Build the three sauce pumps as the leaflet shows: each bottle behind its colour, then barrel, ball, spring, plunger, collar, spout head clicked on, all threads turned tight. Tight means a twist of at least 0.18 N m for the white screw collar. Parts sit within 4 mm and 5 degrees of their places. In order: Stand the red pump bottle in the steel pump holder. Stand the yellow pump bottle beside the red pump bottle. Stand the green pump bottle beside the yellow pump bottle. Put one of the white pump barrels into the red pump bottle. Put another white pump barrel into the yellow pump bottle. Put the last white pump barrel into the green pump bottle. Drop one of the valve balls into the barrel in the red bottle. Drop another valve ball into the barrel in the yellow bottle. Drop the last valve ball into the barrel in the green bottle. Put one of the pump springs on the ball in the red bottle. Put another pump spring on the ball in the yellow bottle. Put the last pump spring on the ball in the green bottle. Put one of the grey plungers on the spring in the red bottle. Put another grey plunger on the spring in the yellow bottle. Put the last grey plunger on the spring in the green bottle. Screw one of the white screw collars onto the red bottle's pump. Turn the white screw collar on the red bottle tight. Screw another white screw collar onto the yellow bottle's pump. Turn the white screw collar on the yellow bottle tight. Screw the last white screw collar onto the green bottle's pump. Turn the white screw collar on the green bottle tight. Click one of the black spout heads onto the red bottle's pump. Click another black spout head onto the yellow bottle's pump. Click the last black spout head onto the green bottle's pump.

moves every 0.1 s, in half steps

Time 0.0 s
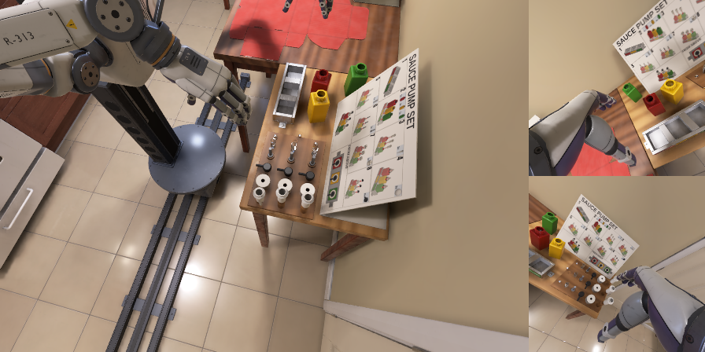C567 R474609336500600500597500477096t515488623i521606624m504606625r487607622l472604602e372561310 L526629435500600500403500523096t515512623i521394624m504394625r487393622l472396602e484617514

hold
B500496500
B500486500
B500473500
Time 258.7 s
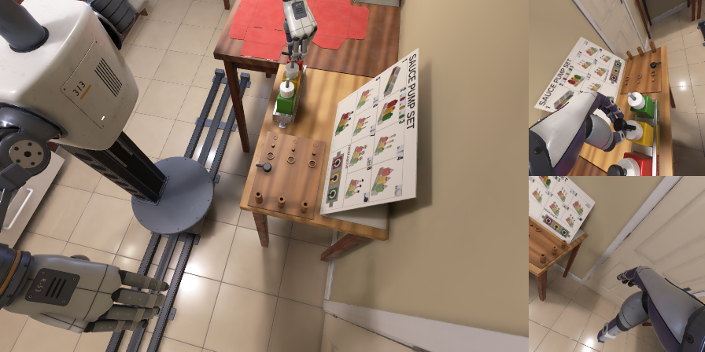C567 R443609253500600500597500477096t515488623i521606624m504606625r487607622l472604602e343586240 L517647413499600500461500592019t514471624i524437626m505437625r490458556l478458551e447600487

L500512500
hold
hold
hold
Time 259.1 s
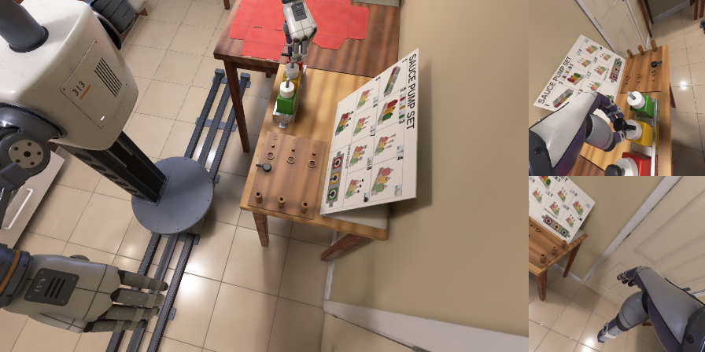C567 R443609253500600500597500477096t515488623i521606624m504606625r487607622l472604602e343586240 L517648413499600500460499592019t514471624i524438626m505437625r490458556l478458551e447600487

L500514500
L499522502
L499528502
L501532503
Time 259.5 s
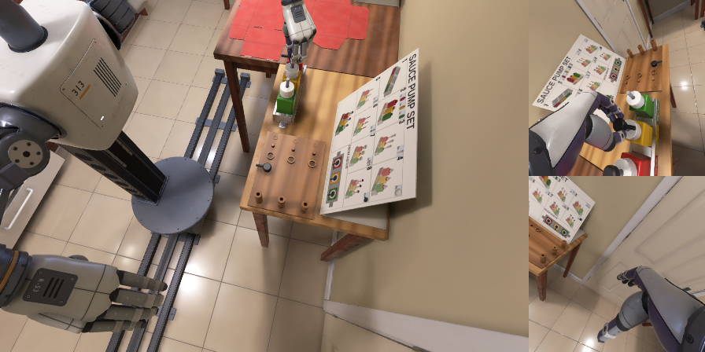C567 R442609253500600500597500477096t515488623i521606624m504606625r487607622l472604602e343586240 L517649413499600500460500592019t514471624i524438625m505437624r490458556l478458551e447600487

L501530503
hold
L501510503t503471488m501513495r500499500
L502498501
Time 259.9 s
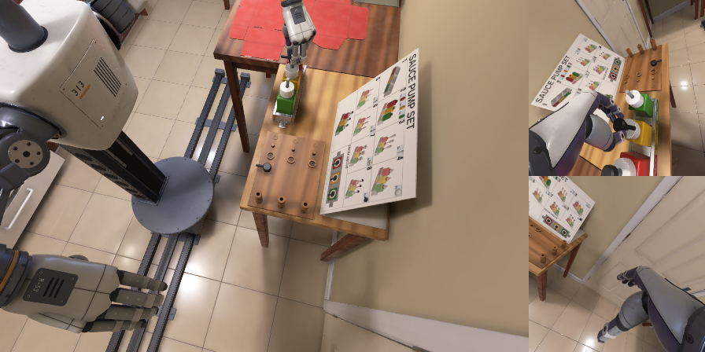C567 R443609253500600500597500477096t515488623i521606624m504606625r487607622l472604602e343586240 L517650413499600500460500592019t514472624i524438625m506437625r490457556l478458551e447601487

L502490501e499490497
L500484500
hold
hold
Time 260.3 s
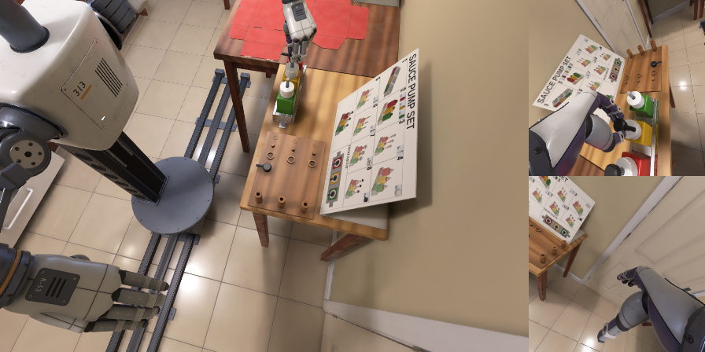C567 R443609253500600500597500477096t515488623i521606624m504606625r487607622l472604602e343586240 L517648413498600500460499592019t513472624i524438625m507436625r490457556l478458551e447599487

L500498500
hold
hold
hold
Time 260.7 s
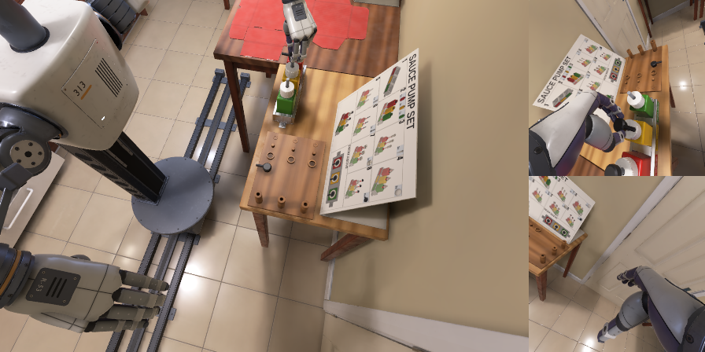C567 R443609253500600500597500477096t515488623i521606624m504606625r487607622l472604602e343586240 L517648413498600500460499592019t513472624i524438625m507436625r490457556l478458551e447599487

Lt505471489i497516494
hold
hold
L500504500500498500500t503484495i498508497m499507497
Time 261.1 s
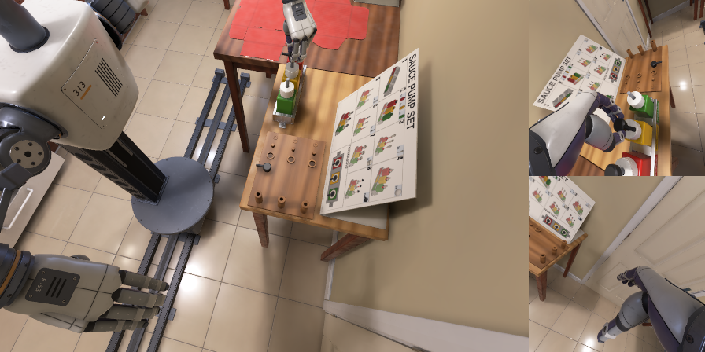C567 R443609253500600500597500477096t515488623i521606624m504606625r487607622l472604602e343586240 L517648413498600500460499592019t513472624i524438625m507436625r490457556l478458551e447599487

L500508500500494500500t499500500i499500500m500501500
L500510500500492500500t500501500i500499500m500499500
L500508500500492500500
L501506498500494500500
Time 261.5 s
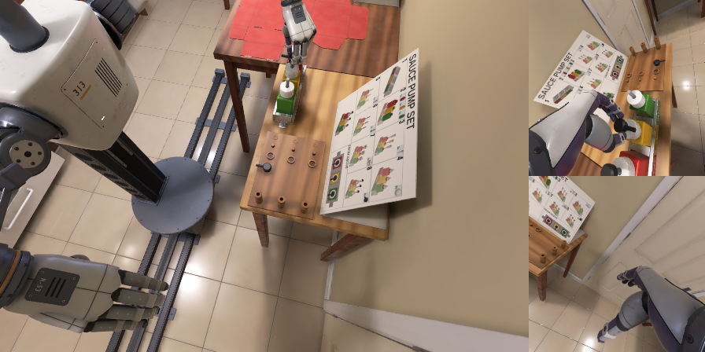C567 R443609253500600500597500477096t515488623i521606624m504606625r487607622l472604602e343586240 L517650413499600500455499590024t513474624i524436626m507435625r490457556l478458551e447600487

hold
hold
hold
L499500502t501506500i500491500m500492500r500501502l500501501
Lt502507500i499489500m500490500r500500504l501502505
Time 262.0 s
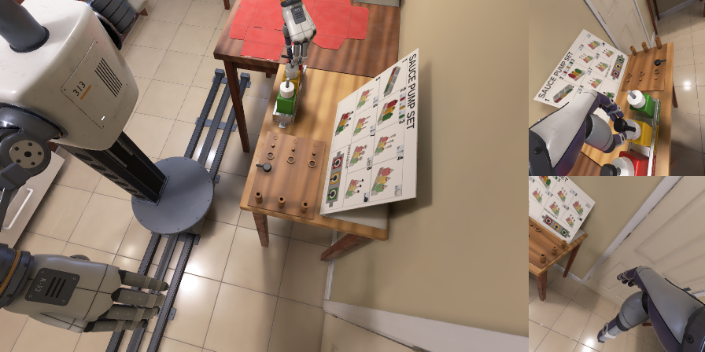C567 R443609253500600500597500477096t515488623i521606624m504606625r487607622l472604602e343586240 L517650413498600500455499589029t514476624i524432626m507431625r490457557l478459552e447600487

Lr500501504l500501503
L500496500t501501500i500497500m499498500r500503504l501501506
L501482498i500501500r500503504l500501504
L499466497r500501504
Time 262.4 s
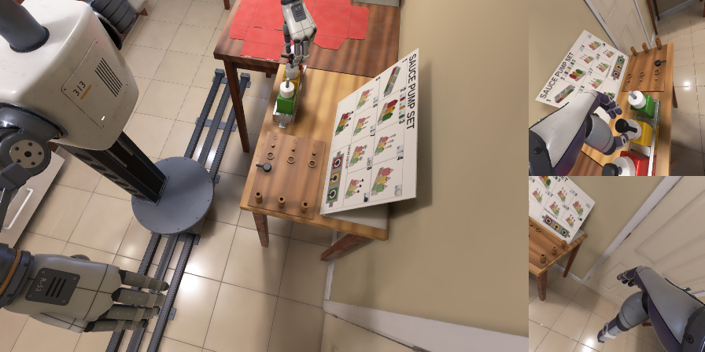C567 R443609253500600500597500477096t515488623i521606624m504606625r487607622l472604602e343586240 L517647413498600500455499589038t515479624i524427626m506427625r490460563l479461558e446599487

L495458485m500501500r500499503l500500502
L492462468500502500500r500500502l500500501
L484476437r500500502e516472475
L476496408500504500500e526470464
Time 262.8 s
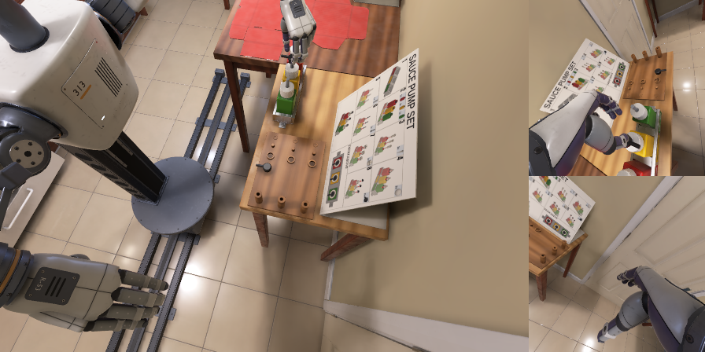C567 R443609253500600500597500477096t515488623i521606624m504606625r487607622l472604602e343586240 L515641404499600500456499590037t515479624i524427626m506427625r490460565l478461559e448596485

L470518392e534474455
L471534391500504500500e537482450
L472548396e539488447
L473558402498502499500e540492442
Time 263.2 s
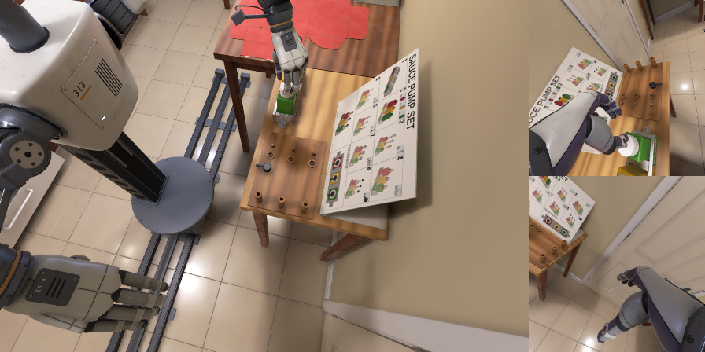C567 R443609253500600500597500477096t515488623i521606624m504606625r487607622l472604602e343586240 L509648382498600500458499591037t515479624i524427626m506427625r490460566l478461559e455591474

L472564403498502499500e540494438
L474564404498504499500e541494429
L473564402
L475562403498504499500
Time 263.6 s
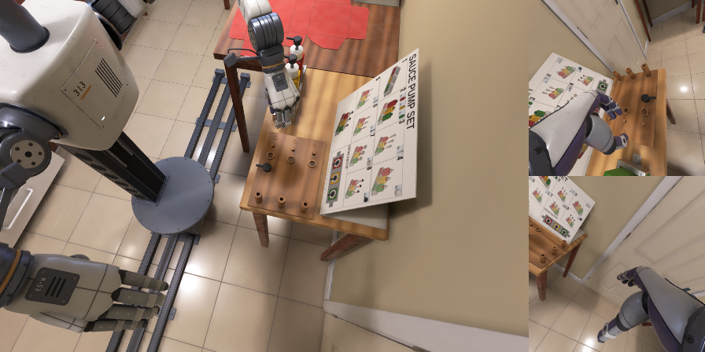C567 R443609253500600500597500477096t515488623i521606624m504606625r487607622l472604602e343586240 L504660365499600500460499592037t515479624i524427626m506427625r490460566l478461559e464590460

L474564404
L474564404501504498500e534504403
L474564407e527502399
L478562417498502499500e522510407
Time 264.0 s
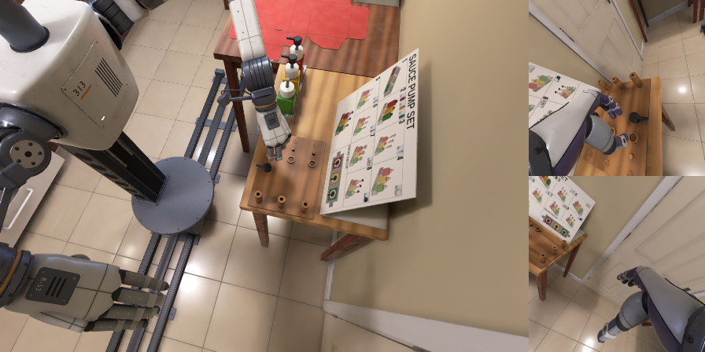C567 R443609253500600500597500477096t515488623i521606624m504606625r487607622l472604602e343586240 L498675344499600501462499593037t515479624i524427626m506427625r490460566l478461559e471591441

L484554444498502499500
L493544474e511526472
L499524494e508524495
Le503512502
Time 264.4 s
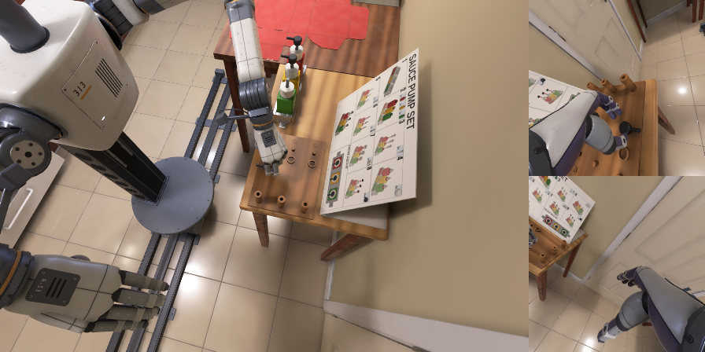C567 R443609253500600500597500477096t515488623i521606624m504606625r487607622l472604602e343586240 L496682338499600500463499593037t515479624i524427626m506427625r490460566l478461559e473596432

hold
hold
hold
hold
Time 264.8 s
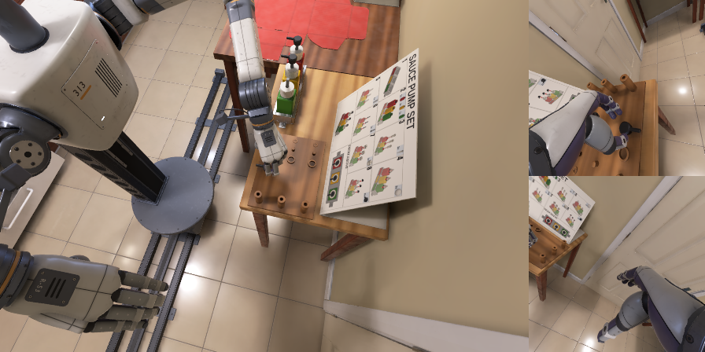C567 R443609253500600500597500477096t515488623i521606624m504606625r487607622l472604602e343586240 L496682338500600500463500593037t515479624i524427626m506427625r490460566l478461559e473596433

hold
L501510503
L502520501
L500526500
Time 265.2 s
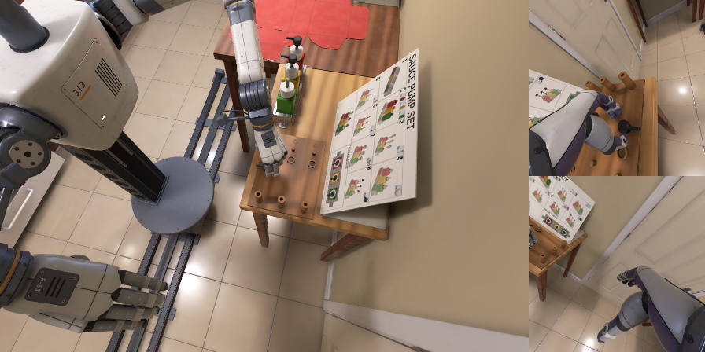C567 R443609253500600500597500477096t515488623i521606624m504606625r487607622l472604602e343586240 L496684339500600500463500593037t515479624i524427626m506427625r490460566l478461559e474597432

L500522500e504518500
L500516500e503516502
L500506500
hold
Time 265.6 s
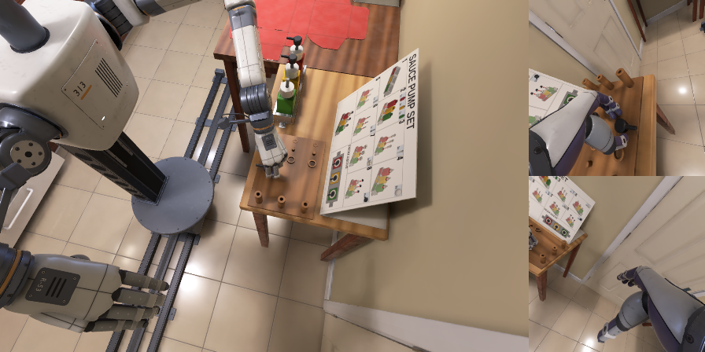C567 R443609253500600500597500477096t515488623i521606624m504606625r487607622l472604602e343587240 L497687338500600500463500593037t515479624i524427626m506427625r490460566l478461559e474600432

hold
Lt500496500i500506500m500505500
L500502500
Li500506500m500505500
Lt500497501i500506500m500505500
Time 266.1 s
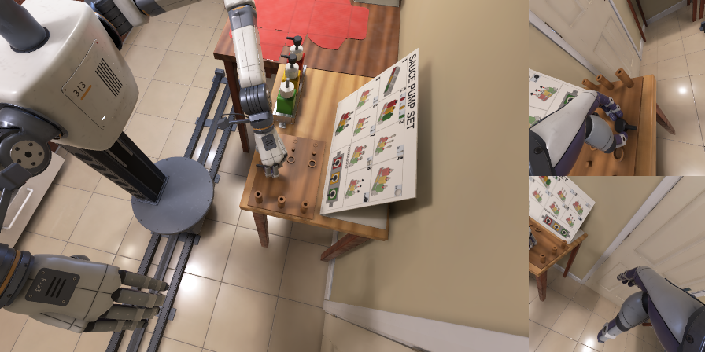C567 R443609253500600500597500477096t515488623i521606624m504606625r487607622l472604602e343586240 L496687338500600500463500593028t515476624i524433626m506432625r490460566l478461559e474600432

Lt500497501i500506500m500505500
Lt500496500i500506500m500505500
Lt500499500i500501500m500505500
L500498500t500493498i499504499m500502499
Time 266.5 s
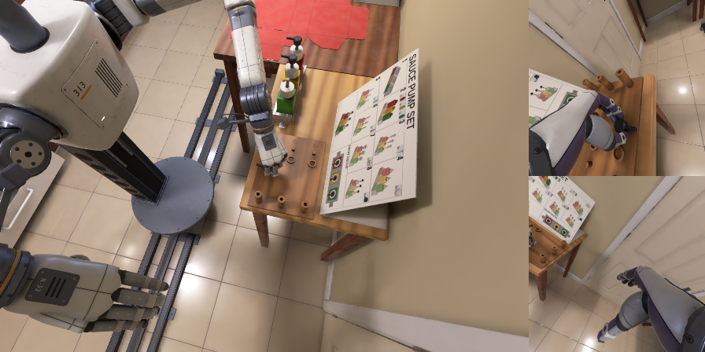C567 R443609253500600500597500477096t515488623i521606624m504606625r487607622l472604602e343586240 L496687338500600500463500593023t515475625i524437626m506437626r490460566l478461559e474600432

L500484500t502480495i498510497m500507497r500500498l501500498
L501466506t503470490i498515495m499511494r500500497
L509446527t503476492i498513495m499510495l501499497
L516436556t502477493r500500497
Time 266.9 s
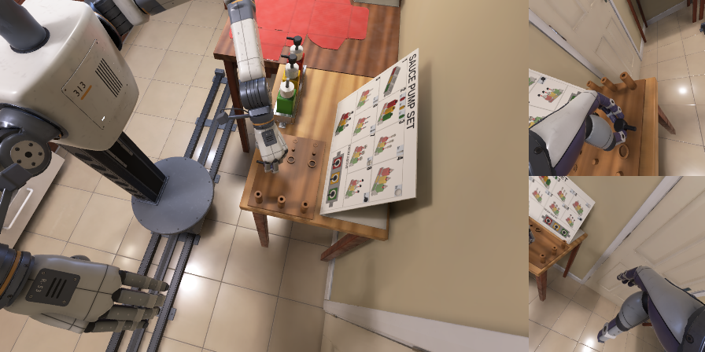C567 R443609253500600500597500477096t515488623i521606624m504606625r487607622l472604602e343587240 L497683339500600500463500593020t515472624i524438626m506437625r490460564l479461557e473597436

L524430577t502478493r500500497l501500498
L525432590l500500498e472484591
L527432594t503474491i498514495m500511495r500500497l500500498e467488591
L527432594t503471490i498515495m500512495l500500498e464496589
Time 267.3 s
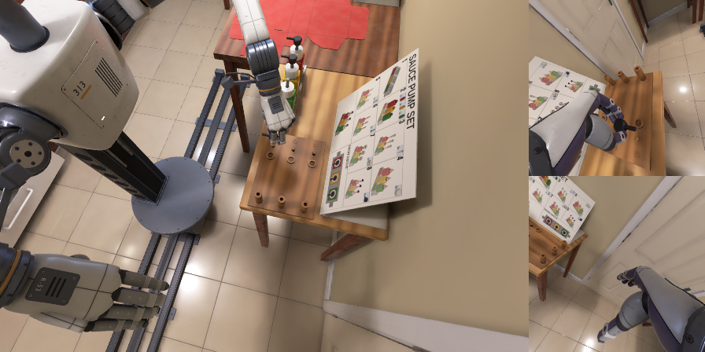C567 R443609253500600500597500477096t515488623i521606624m504606625r487607622l472604602e343587240 L502667357500600500463500593020t515472624i524438625m506437625r491460560l479460555e468594454

L527432594t504469488i497516494m500514494r500500497l500499498e461500582
L527434594l500499498e461504575
L529432595r499499498l500499498e461504568
L529434595e462502559
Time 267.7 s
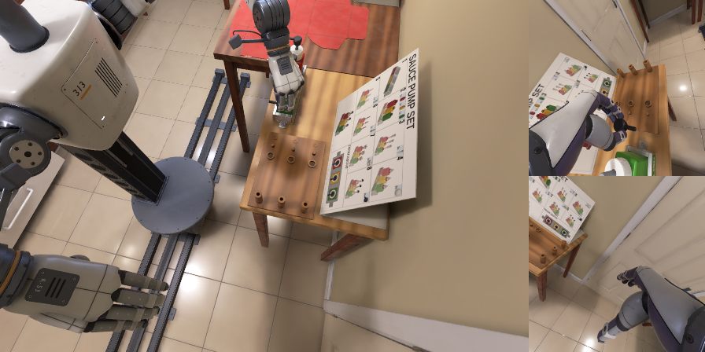C567 R443609253500600500597500477096t515488623i521606624m504606625r487607622l472604602e343587240 L508653376500600500463500593019t515472624i524438626m506437625r490460558l479459552e460594470

L528438589e464500548
L524450577r500499499l500499499e471502538
L516480553
L509510527
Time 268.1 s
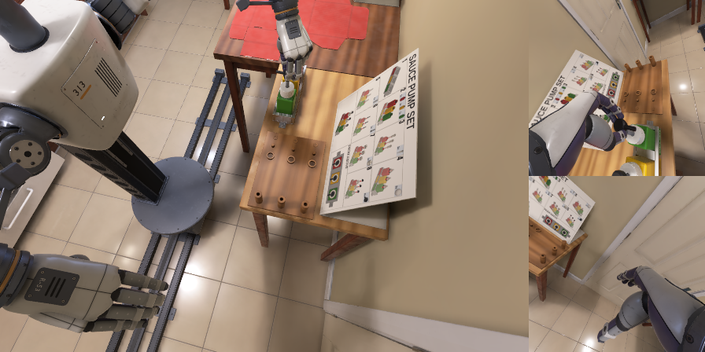C567 R443609253500600500597500477096t515488623i521606624m504606625r487607622l472604602e343586240 L513644392500600500463500593019t515472624i524438626m506437625r490459556l478458551e454595478

L503518509r500498499
hold
hold
hold
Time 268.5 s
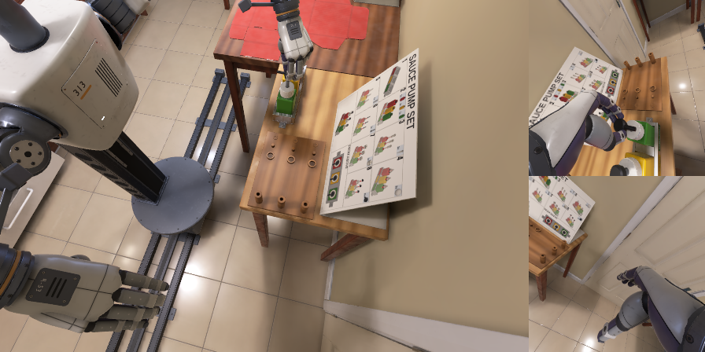C567 R443609253500600500597500477096t515488623i521606624m504606625r487607622l472604602e343586240 L513646393500600500463500593019t515472624i524438626m506437625r490457556l478458551e454596479

hold
hold
hold
L498504499501494503500
L498508499501488503500
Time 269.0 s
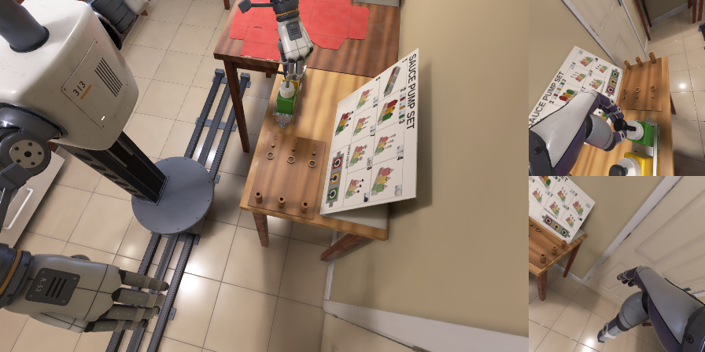C567 R443609253500600500597500477096t515488623i521606624m504606625r487607622l472604602e343586240 L513646393499600500462499592019t515472624i524438626m506437625r490457556l478458551e454596479

L499512497501490503500
L500512500
L500510500
hold
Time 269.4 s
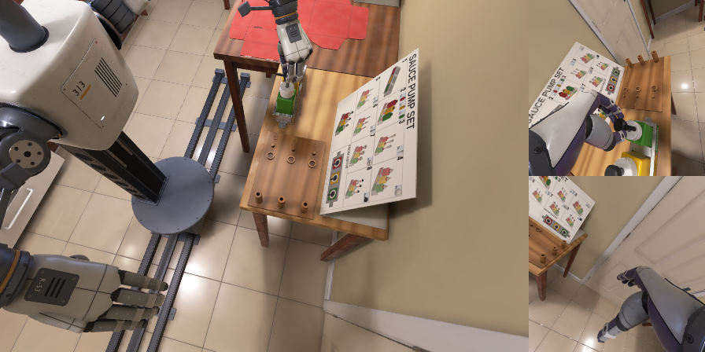C567 R443609253500600500597500477096t515488623i521606624m504606625r487607622l472604602e343586240 L513648393498600500458499591019t515472624i524438626m506437625r490457556l478458551e454596479

hold
L500514500
L500522500
L500528500
L501532503
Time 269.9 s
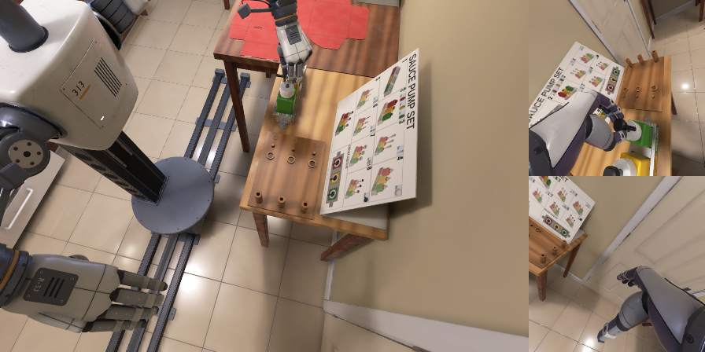C567 R443609253500600500597500477096t515488623i521606624m504606625r487607622l472604602e343586240 L513649393499600500458500591019t515472624i524438625m506437625r490457556l478458551e454597479

L501530503502500501500
hold
L502514501
L502506501
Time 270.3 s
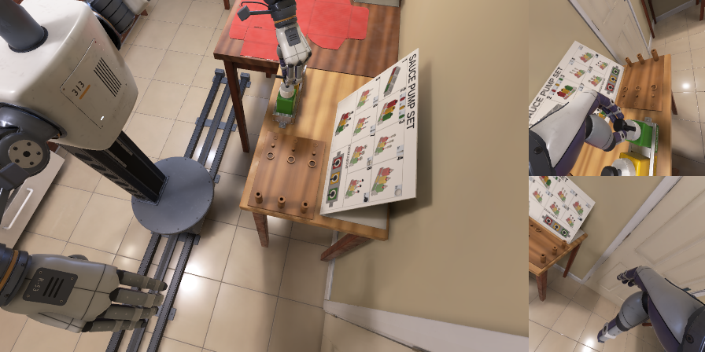C567 R443609253500600500597500477096t515488623i521606624m504606625r487607622l472604602e343586240 L512650393499600500457500590019t515472624i524439625m506438624r490457556l478458551e454597479

L502500501
L501492503e499492497
L501488503e496488500
L499486502
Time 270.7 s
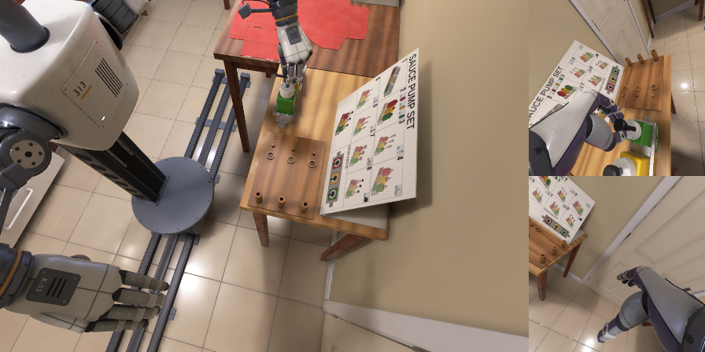C567 R443609253500600500597500477096t515488623i521606624m504606625r487607622l472604602e343586240 L513649393498600501458499591019t515472624i524438625m506437625r490457556l478458551e454596479

hold
hold
L500498500
hold
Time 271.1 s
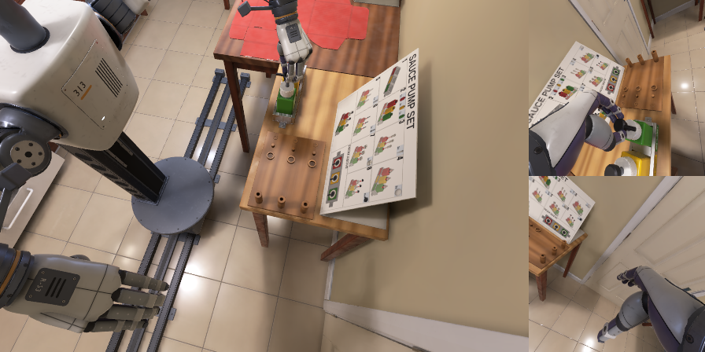C567 R443609253500600500597500477096t515488623i521606624m504606625r487607622l472604602e343586240 L513648393498600501458499591019t515472624i524438625m506437625r490457556l478458551e453595479

hold
hold
L500504500t502484495i499508497m500507497
L500508500500498500500t500501500i500501500m500501500
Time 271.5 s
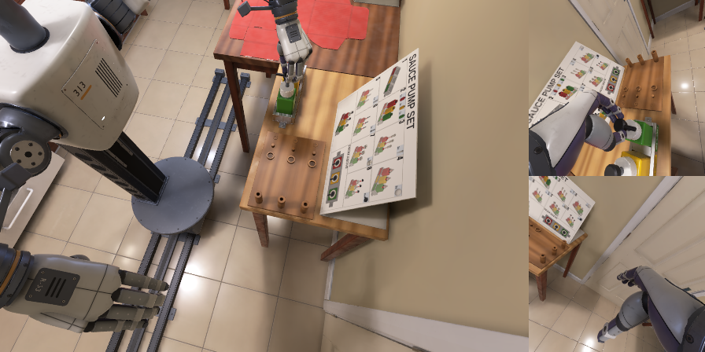C567 R443609253500600500597500477096t515488623i521606624m504606625r487607622l472604602e343586240 L513648393498600501458499591020t515473624i524438625m506437625r490457556l478458551e453596479

L498512499t500502500i500498500m500498500
L498510499
hold
hold
Lt500499500
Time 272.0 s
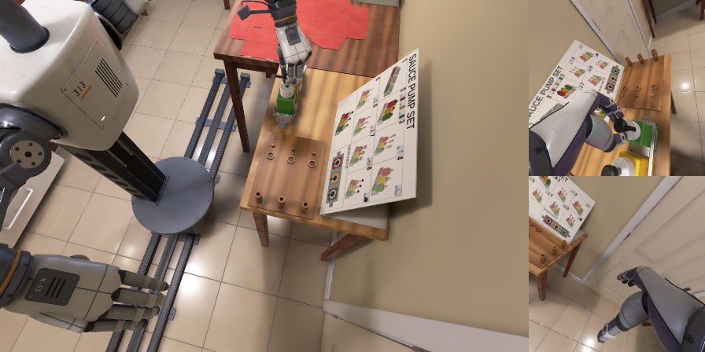C567 R443609253500600500597500477096t515488623i521606624m504606625r487607622l472604602e343586240 L512650393498600501457499590024t514475624i524436626m506435625r490457556l478458551e454596479

hold
Lt501497500i500501500r500503510l501503509
L500502500t501493499i499503499m500502500l501503508
Lt501490498i499505499m500504499r500501505l501502504
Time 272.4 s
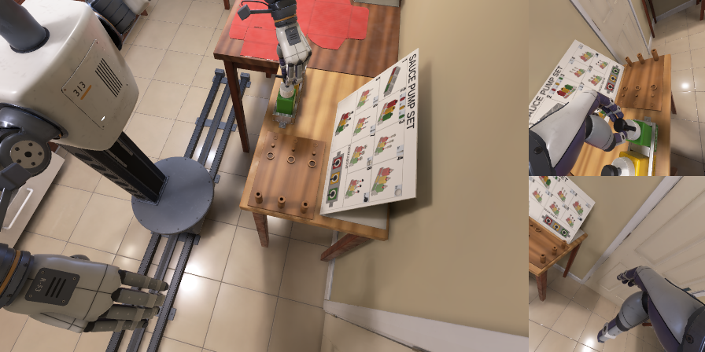C567 R443609253500600500597500477096t515488623i521606624m504606625r487607622l472604602e343586240 L512650393498600501457499590023t515473625i524436625m506435625r490460564l479461558e454596479

Lt501492498r500500497l500500498
Lt500494499i500504499m500503499r500500498l500500498
L500500500t500499500i500501500m500501500r500501501l500500501
Lt500502500i500498500m500498500r500500502
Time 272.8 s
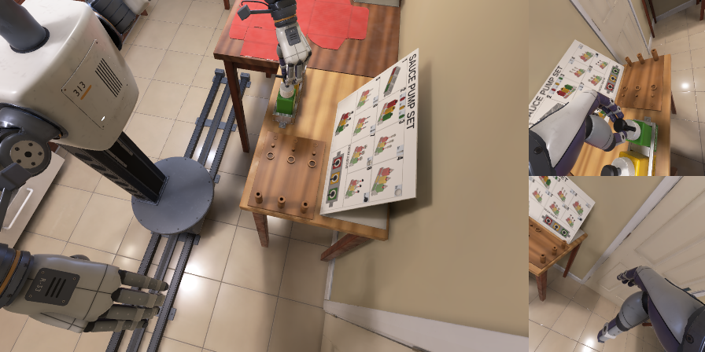C567 R443609253500600500597500477096t515488623i521606624m504606625r487607622l472604602e343586240 L512650393498600501457499590023t515474625i524436626m506435625r490460563l479461557e454596479

L500498500t500503500i500496500m500496500r500500502
L500496500t500505500i500494500m500494500l500500501
L500486500t500515500i500483500m500484500r500500502l500500501
L500474500500496500500t500515500i500482500m500484500l500500502
